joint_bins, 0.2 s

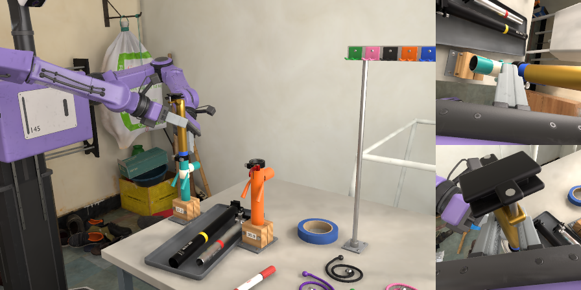R joints 126 15 56 98 113 4 10, 552 141 315, 39 80 -46, 90 -44 0, 27. L joints 122 68 50 116 105 31 29, 547 181 214, 47 -61 -64, -8 -75 66, 0. Torso joints 720. Camera 1297 -811 576, -52 81 -27, 85 53 -3

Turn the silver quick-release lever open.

127 129 129 128 128 129 127 0 134 129 122 139 114 124 146 0 128
